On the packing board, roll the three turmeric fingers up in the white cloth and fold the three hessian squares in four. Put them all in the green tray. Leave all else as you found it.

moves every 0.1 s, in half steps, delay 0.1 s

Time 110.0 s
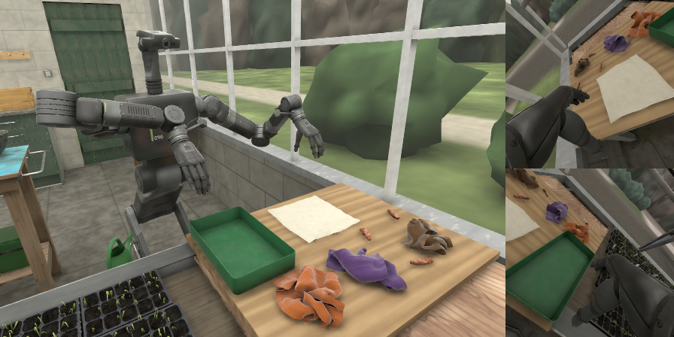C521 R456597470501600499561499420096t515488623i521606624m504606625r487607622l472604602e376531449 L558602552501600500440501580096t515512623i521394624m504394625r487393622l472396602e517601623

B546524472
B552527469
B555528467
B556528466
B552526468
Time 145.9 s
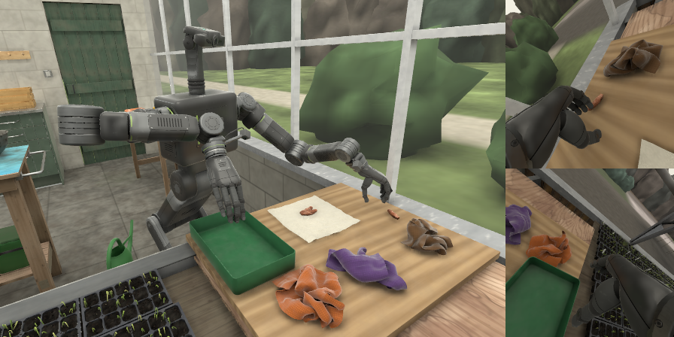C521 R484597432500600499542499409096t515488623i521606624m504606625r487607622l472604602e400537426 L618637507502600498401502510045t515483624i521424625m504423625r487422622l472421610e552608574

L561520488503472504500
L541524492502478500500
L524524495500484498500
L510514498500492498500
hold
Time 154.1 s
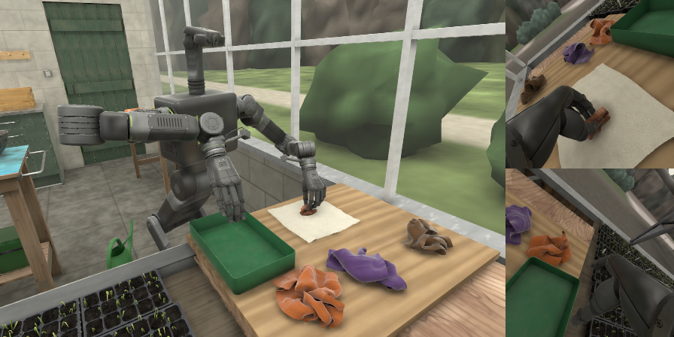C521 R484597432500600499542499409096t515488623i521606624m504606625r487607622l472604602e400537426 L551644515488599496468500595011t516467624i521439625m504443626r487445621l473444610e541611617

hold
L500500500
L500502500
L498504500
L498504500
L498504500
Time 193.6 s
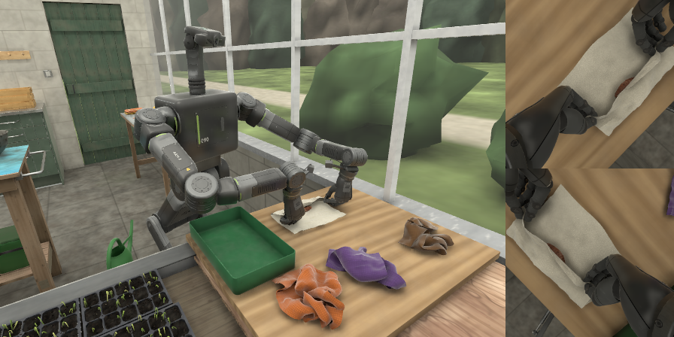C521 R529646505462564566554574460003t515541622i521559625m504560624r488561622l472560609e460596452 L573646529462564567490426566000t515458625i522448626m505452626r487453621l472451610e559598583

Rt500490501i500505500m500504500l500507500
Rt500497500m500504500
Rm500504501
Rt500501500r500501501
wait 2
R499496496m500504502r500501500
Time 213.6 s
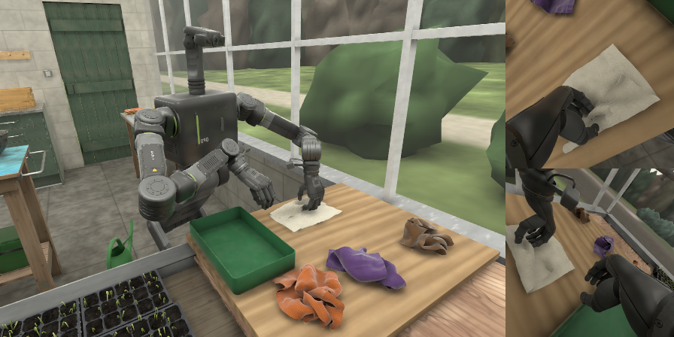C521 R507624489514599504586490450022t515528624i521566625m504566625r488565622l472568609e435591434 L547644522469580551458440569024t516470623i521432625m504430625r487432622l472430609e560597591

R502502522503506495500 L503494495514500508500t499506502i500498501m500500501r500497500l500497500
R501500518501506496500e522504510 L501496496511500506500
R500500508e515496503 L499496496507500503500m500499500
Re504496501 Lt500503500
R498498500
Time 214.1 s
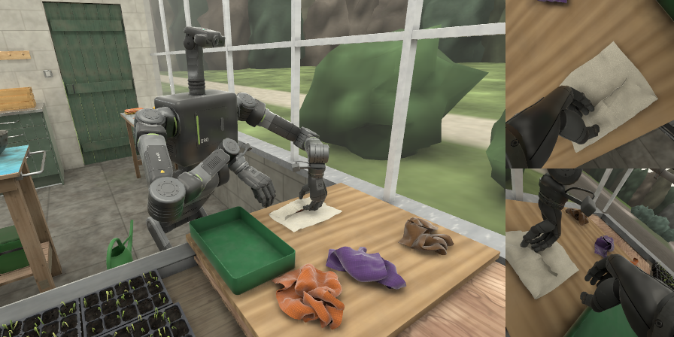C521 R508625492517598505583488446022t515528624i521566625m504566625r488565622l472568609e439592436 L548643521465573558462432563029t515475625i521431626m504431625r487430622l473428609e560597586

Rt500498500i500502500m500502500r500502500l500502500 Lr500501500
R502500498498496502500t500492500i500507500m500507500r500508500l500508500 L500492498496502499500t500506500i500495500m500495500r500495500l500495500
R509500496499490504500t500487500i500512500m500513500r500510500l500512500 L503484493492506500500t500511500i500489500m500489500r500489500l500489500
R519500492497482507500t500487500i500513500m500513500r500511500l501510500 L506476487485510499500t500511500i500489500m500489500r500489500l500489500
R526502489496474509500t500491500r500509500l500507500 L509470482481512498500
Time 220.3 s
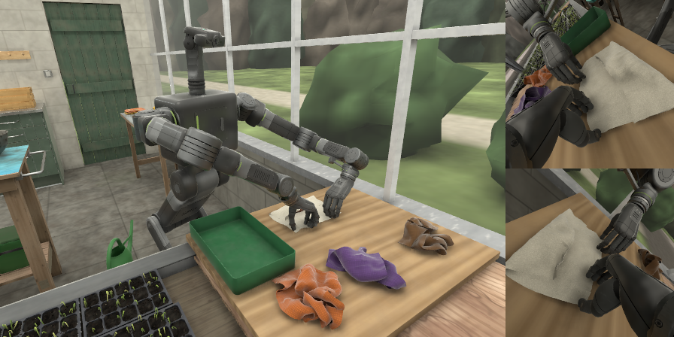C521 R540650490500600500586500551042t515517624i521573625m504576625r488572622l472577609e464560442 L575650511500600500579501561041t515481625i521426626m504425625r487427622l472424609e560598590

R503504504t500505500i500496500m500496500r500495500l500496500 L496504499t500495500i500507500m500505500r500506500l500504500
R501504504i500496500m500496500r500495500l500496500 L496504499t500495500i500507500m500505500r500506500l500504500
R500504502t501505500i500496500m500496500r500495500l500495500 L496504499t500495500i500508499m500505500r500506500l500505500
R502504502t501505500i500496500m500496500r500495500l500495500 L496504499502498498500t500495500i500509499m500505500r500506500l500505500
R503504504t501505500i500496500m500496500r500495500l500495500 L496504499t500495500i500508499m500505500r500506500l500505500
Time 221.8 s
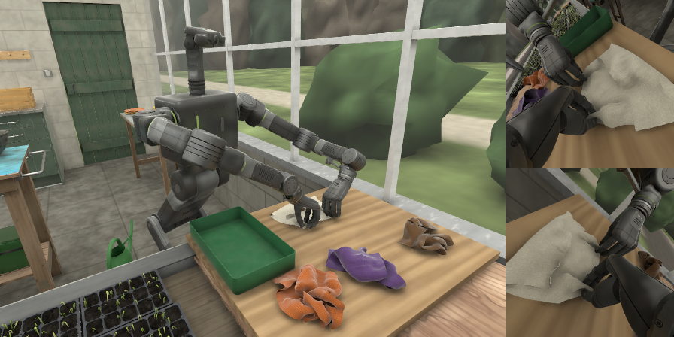C521 R544650492500600500586500551003t515536625i521553626m504555626r488547622l472551610e467561444 L572650509500600500579500562000t515460626i521441626m504449626r487453621l472450610e559599589

Rt500507499m500494499 Lt501490496i499505499m500503498r500499500l500500499
R498506498t501508499m500494499 L498504500t502475491i499513496m501508496r501500500l500501499
R498506498t501507499i499497499m500498499 Lt503465483i499518493m501511494
Rt502517494i498491496m501496497 Lt503464482i499518492m501512494
Rt504529487i498484493m501492495 Li498519492r499500500
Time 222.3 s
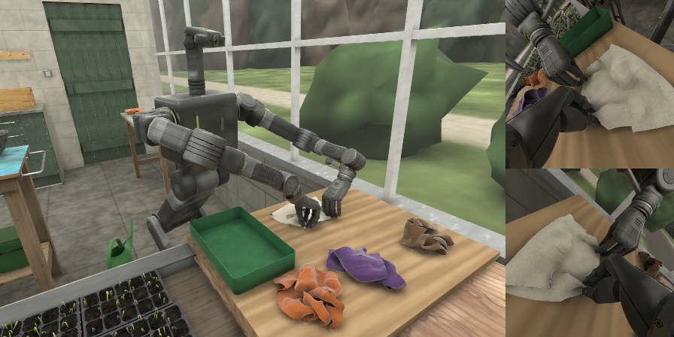C521 R544650492500600500586500551000t514539625i521551626m504552626r488547622l472549610e467561444 L572650509500600500579500562000t517455625i522443626m502451625r488453621l472451609e559599589

R496504499t505535482i498479490m501489495
hold
hold
Re512476512
hold
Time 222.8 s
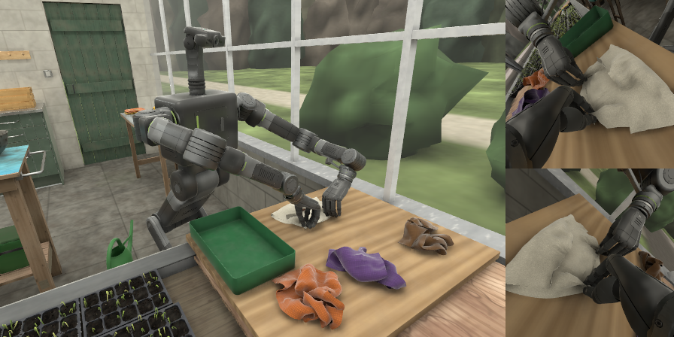C521 R544650492500600500586500551000t514541625i520552626m504551626r488547622l472549610e468559445 L572650509500600500579500562000t516454624i518441626m503454624r487453621l472451609e559599589

hold
Lm502506497
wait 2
Lt502469484m501505497
hold
R496500499498502500500e500500500 L496500503500500498500i502523491m501506497
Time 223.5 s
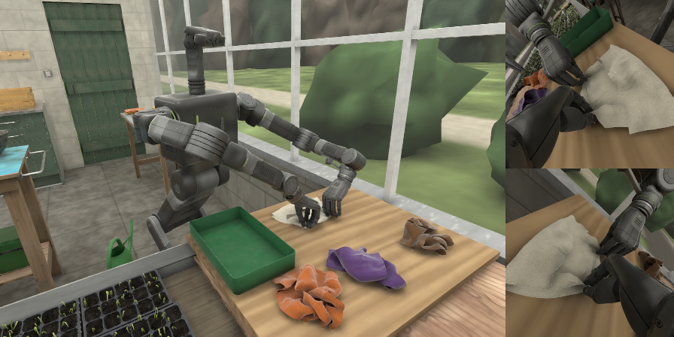C521 R544650492500600500586500551000t514541625i520551626m504551626r488547622l472549610e469557446 L572650509500600500579500562000t517452624i517439627m504457623r487453621l472451609e559599589

R494496501498504500500e497500496 L497496505t502469484
R493488503498506500500e495496495 L496486509498500498500
R493478505498506498500e495490495 L494478511495500497500i500525490
R493472507495506497500 L492472512495502495500
R490474510493506497500 L488474512495502497500i500526490
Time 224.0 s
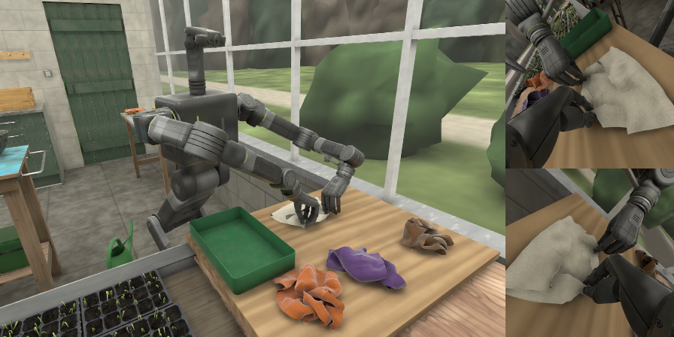C521 R543646493501600497588500547000t514541625i520551626m504551626r488547622l472549610e468555445 L571646511502600497579500561000t518450624i519438627m505461621r487453621l472451609e559598594

R488476512493506497500 L491474514493504497500
R488476512493506495500 L491476514493506495500
R488478512493504493500 L492478512493504493500
R489476514493504493500 L490478512493504495500
R489478516491504496500 L491478514491504496500
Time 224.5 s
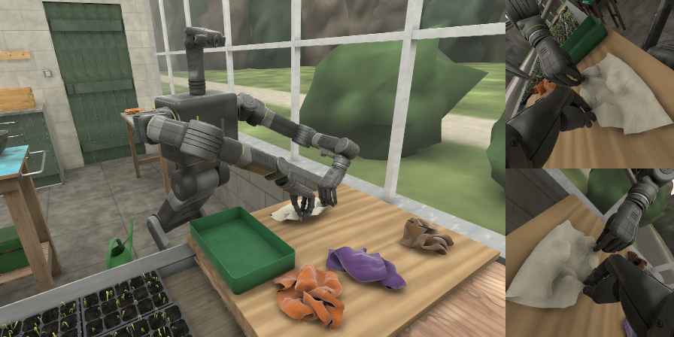C521 R541640496506599490590499543000t514541625i520552626m504551626r488547622l472549610e465555443 L569640514506599491581500558000t517449623i515437627m505461621r487453621l472451609e559596600

R489478516491504496500 L491478516491504496500
R487480517491504496500 L489480518493504495500
R487482517491502496500 L489480518493504495500
R485484519491500496500 L487484519491502494500
R486486521491500494500 L487486519489500494500
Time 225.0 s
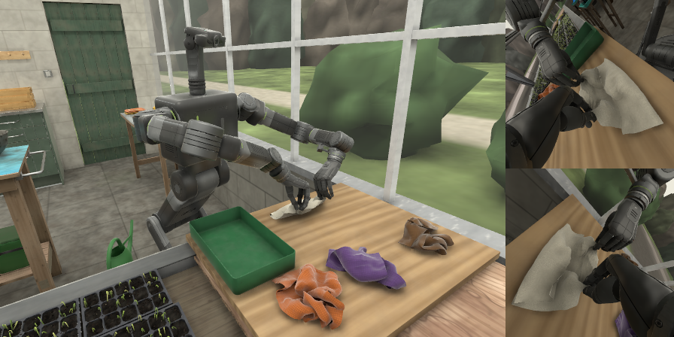C521 R538635501509598482591499540000t514541625i520552626m504551626r488547622l472549610e466554444 L567635519511598482583501555000t517449623i515437627m505461621r487453621l472451609e558594609

R484486523491500494500 L486486521489500496500
R484488523491500494500 L486486521491500496500
R486488523489500494500 L486488521491500494500
R486490523489500496500 L486488521491500494500
R487490519491500496500 L487488517491500496500
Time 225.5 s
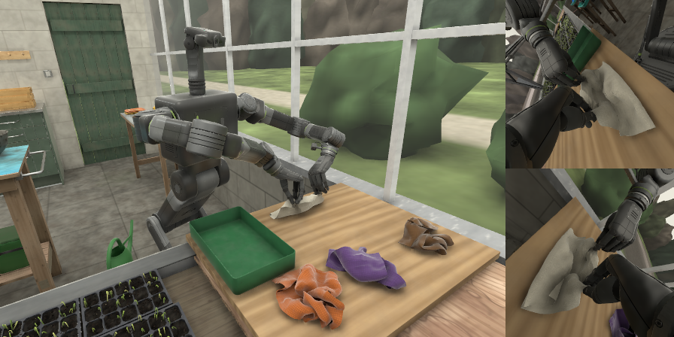C521 R535632507515595473591497541000t514541625i520552626m504551626r488547622l472549610e470554447 L564632524516595473583502555000t517449623i515437627m505461621r487453621l472451609e555589620

R490492512 L490492510
R493494505498500498500 L495496505498500498500
hold
L498498500
hold
hold
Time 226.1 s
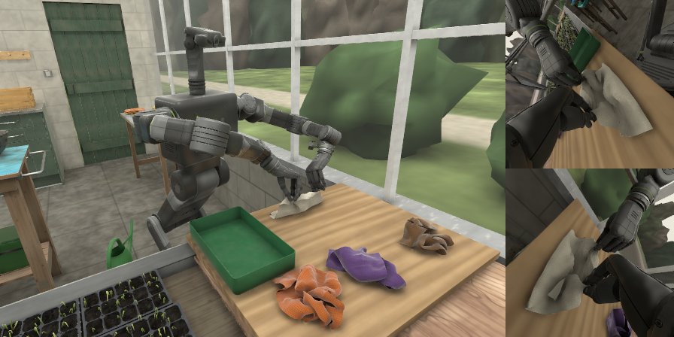C521 R534631508516594470591497540000t514541625i520552626m504551626r488547622l472549610e470554448 L563631526517594470583502555000t517449623i515437627m505461621r487453621l472451609e555587623

R498498500
hold
R496500501500500498500 L496498501
R495500505497500496500 L495498505498500498500
R492500510495500497500 L492500510495500497500
R489502514493500497500 L491502516493500495500
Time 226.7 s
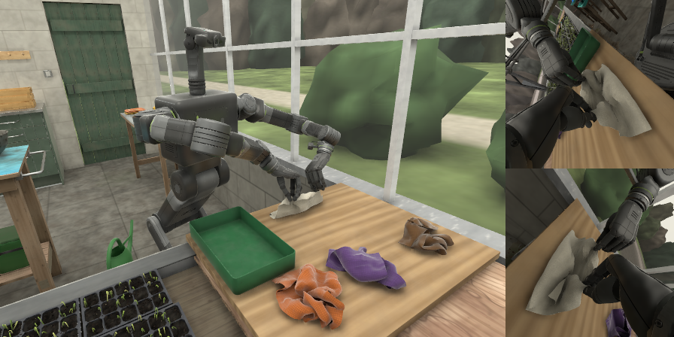C521 R534631509518593469591496541000t514541625i520552626m504551626r488547622l472549610e471554449 L562631527518593469583502555000t517449623i515437627m505461621r487453621l472451609e554586625

R485504517491500496500 L489502518491500496500
R485504519491500494500 L490502520491500494500
R485504517491500494500e513524516 L490502520491500494500
R485504517491500494500e511532514 L489502518491502496500
R485506517491500494500e511532516 L487506519491502496500
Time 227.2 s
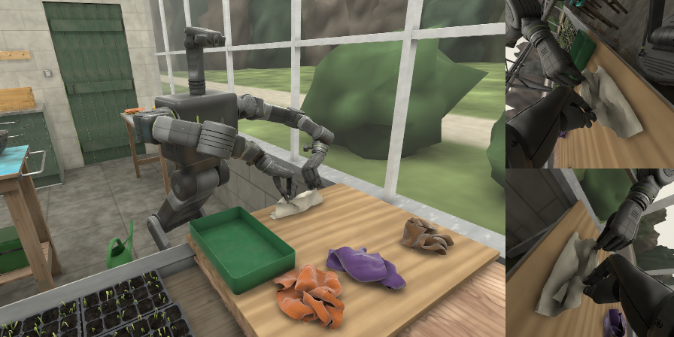C521 R530633514523589461591495541000t514541624i521552626m504551626r488547622l472549610e475559452 L560632532522589461584503555000t517449623i515437627m505461621r487453621l472451609e551579634

R487508517489500494500e514530520 L489508518489500494500
R489510516489500496500e512532518 L491508516491500494500
R489512514491500496500e510532518 L491510516491500496500
R489512514491500496500e510532518 L491512514491500496500
R488514512491500496500e507536517 L491512514491500496500
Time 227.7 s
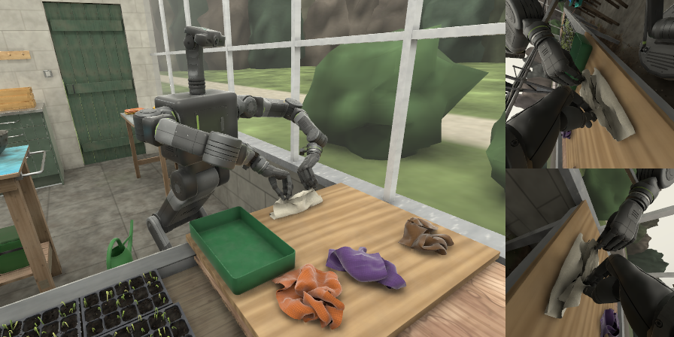C521 R528635518527584453591494542000t514541624i521552626m504551626r488547622l472549610e477568457 L558635536526584453584504554000t517449623i515437627m505461621r487453621l472451609e549569640

R490514512491500494500e510530520 L491512514491500494500
R490512512491500494500e516514528 L492512512491500494500
R490512512491500496500e518502529 L494512511493500495500
R494508509493500497500i498478490e515496524 L496510509495500497500
R495504505e511496516 L497506505
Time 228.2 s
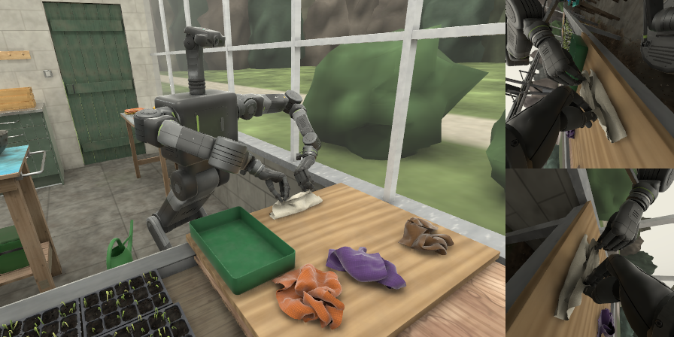C521 R526639522531579447590493542000t514541624i521552626m504551626r488547622l472549610e481571463 L556639540530579447584504554000t517448623i515437627m505461621r487453621l472451609e549562641

Re505496507 L498502500500498498500
R498500498500500500500
L500498498500500500500
hold
R498498498 L500498498
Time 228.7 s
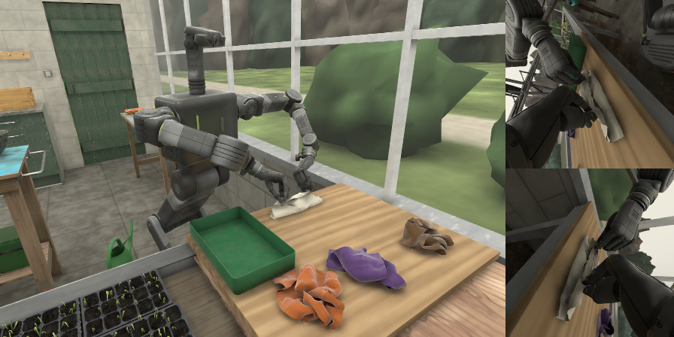C521 R526639522531579446590493542000t514542624i522551626m504551626r488547622l472549610e481571464 L556639540531579447584504554000t517448623i515437627m505461621r487453621l472451609e549561641

hold
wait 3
Le497510505
Le494516509
L498498498e488522512
Le486528511
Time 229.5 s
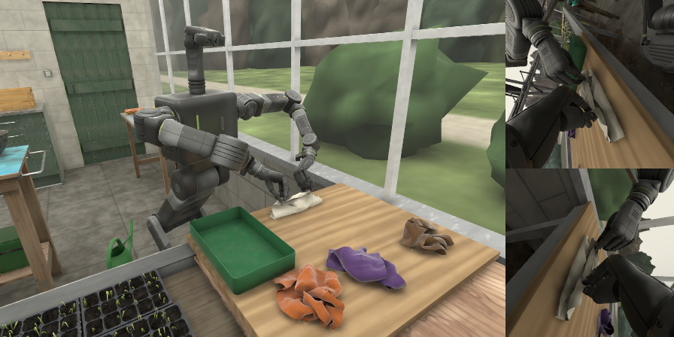C521 R526639522531579446590493542000t514542624i522551626m504551626r488547622l472549610e481571464 L556639540531579447584504554000t517448623i515437627m505461621r487453621l472451609e547564642

Le482536512
R498500500 L500500498498500500500
R496504503498500498500e506498511 L496504501498500498500e482528512
R495506505e512492520 L495506505498500498500
R493508507495500497500e515492526 L493508505496500499500
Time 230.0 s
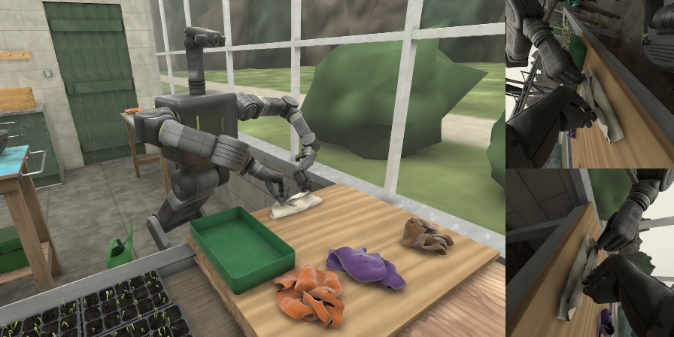C521 R525640522531578446590493543000t514542624i522551626m504551626r488547622l472549610e483570466 L555640540531578446584504554000t517448623i515437627m505461621r487453621l472451609e543571645

R493510507495500497500e516496529 L493512505493500497500
R494510509495500497500e516496529 L493512507493500497500
R496512509495500497500e514498530 L491512508495500497500
R495512507493500497500e512500528 L493510505495500497500
R493512507e511500526 L493512505495500497500
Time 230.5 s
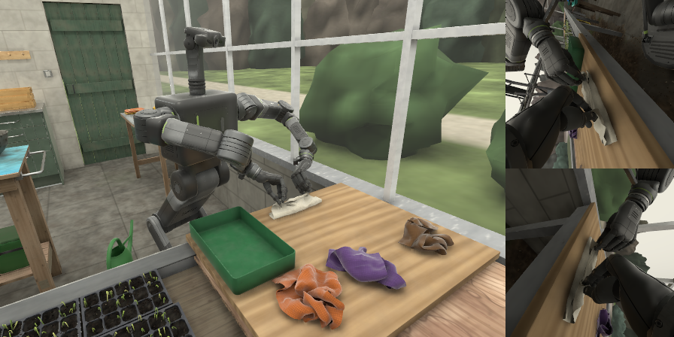C521 R524643525534574442590493543000t514542624i522551626m504551626r488547622l472549610e486569473 L554643542533574442584505554000t517448623i515437627m505461621r487453621l472451609e537577648

R495512507496500499500e511502524 L493514505
R497512505495502497500e509504525 L495512505498500498500
R495512505495500497500e509504525 L495512505495500497500
R495510505498500498500e506504519 L495510505
R496506503 L496506503498500498500
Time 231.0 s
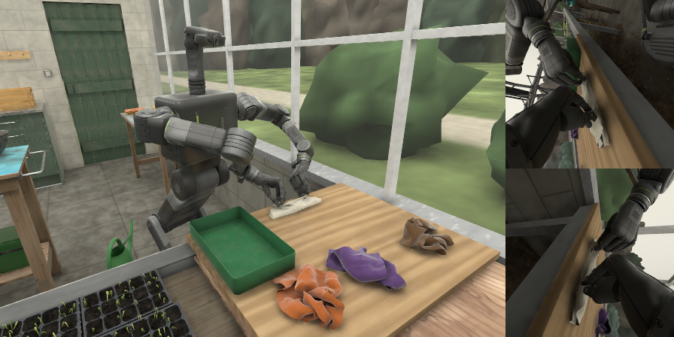C521 R523647527535571439590493543000t514542624i522551626m504551626r488547622l472549610e488570479 L552647544535571439584505554000t517448623i515437627m505461621r487453621l472451609e532581650

L498502500
R498502498500500500500
hold
R500498498
hold
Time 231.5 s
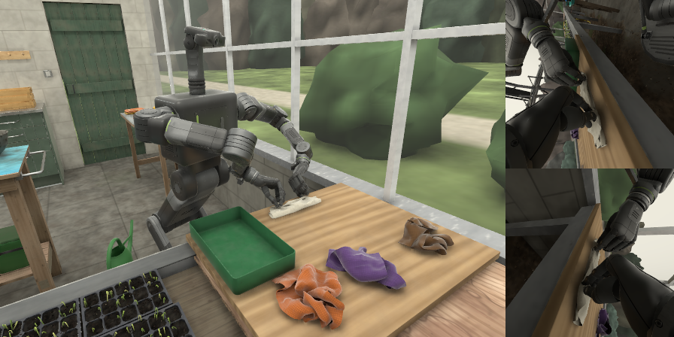C521 R523647527535571439590493543000t514542624i522551626m504551626r488547622l472549610e488570480 L552647545535570438584505553000t517448623i515437627m505461621r487453621l472451609e531582650

hold
hold
R501500496 L501498496
hold
hold
L500500498
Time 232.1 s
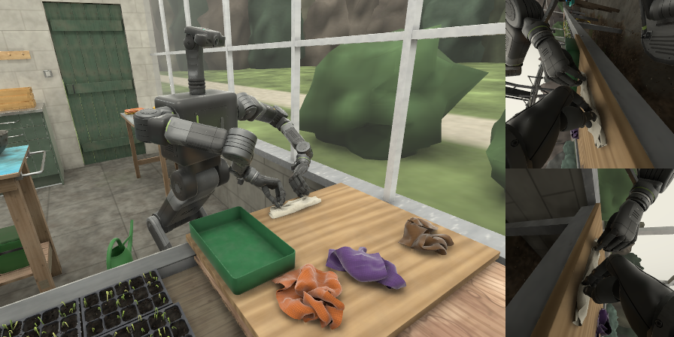C521 R523647527535571439590493543000t514542624i522551626m504551626r488547622l472549610e488570479 L552647544535571438584505553000t517448623i515437627m505461621r487453621l472451609e531582650

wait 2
R498500500 L498500498
hold
R498500500 L496502501
R498500500 L496502503
R498502502 L496502503
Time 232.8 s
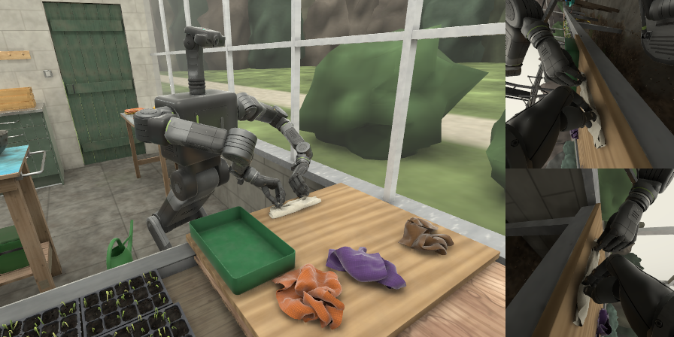C521 R523648527535571439590493543000t514542624i522551626m504551626r488547622l472549610e488571480 L552648545535570438584505553000t517448623i515437627m505461621r487453621l472451609e531583650

R498500502500500502500 L496502501502498500500
hold
L498500498
hold
hold
hold
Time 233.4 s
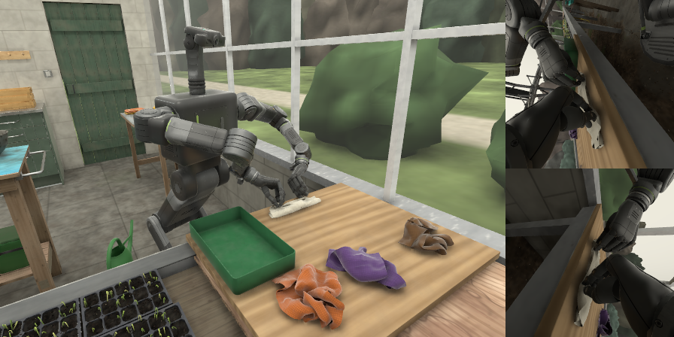C521 R523648528534571439590494543000t514542624i522551626m504551626r488547622l472549610e488571480 L551649545535571439584505554000t517448623i515437627m505461621r487453621l472451609e530582651

Rt504527487i497484493m500493496r500503500l500503500 Lt501479489i504524491m500497501r500497501l500497501
Rt502508495i499500499m500504498r500506499l499511501 Lt499500497i505512495m499487503r500489501l500492501
Rt500490500i497512500m500511500r500516500l499517500 Lt498515500i505500498m498476505r500486501l500483501
Rt500484501i495515500m500511500r500513500l501515500 Lt497520501i503497498m500479504r500486500l500486500
Rt501481501i497516499m500512500r500508500l501509499 Lt496524501i502494499m501485501r501490499l499489499
Rt500491501i499507500m500506500r500506500l501504499 Lt498514501i501496500m501492500l500494499
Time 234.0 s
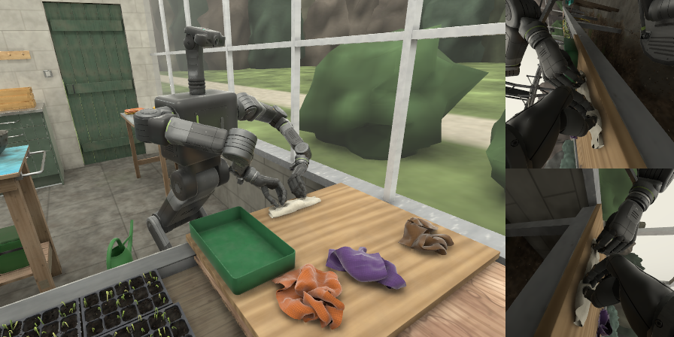C521 R523648528534571439590494543016t515532624i521563626m504562625r488562622l472566610e488571480 L551649545535571439584505554012t516464624i521436625m504439625r487437622l472435610e530582651

Rt500498500i500501500 Lt499505501m500496501l501497500
Rl500501500 Lr500499500
hold
Rt500501500
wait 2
R496496501504500501500e497508494 L496496503
